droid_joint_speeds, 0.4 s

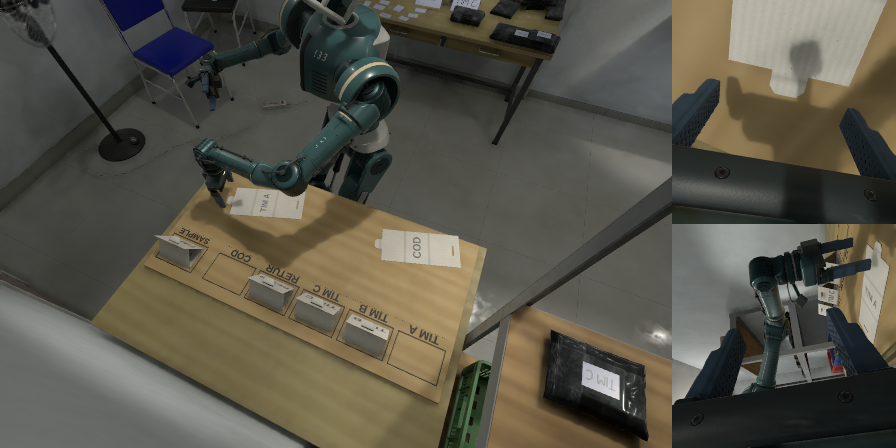R joints 3 49 -4 92 139 -70 1, 437 -252 217, 27 96 0, 0 0 -100, 70. L joints 65 15 -80 72 67 -85 -155, 507 52 63, -1 -1 -100, 52 86 -1, 104. Torso joints 454. Base. Camera 475 889 1050, -23 -47 -85, -90 44 0

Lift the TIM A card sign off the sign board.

[0.00, 0.00, 0.00, 0.00, 0.00, 0.00, 0.00, 0.36, -0.02, 0.00, -0.01, -0.01, -0.03, 0.03, 0.00, 0.42, 0.000, 0.000, 0.000, 0.000]
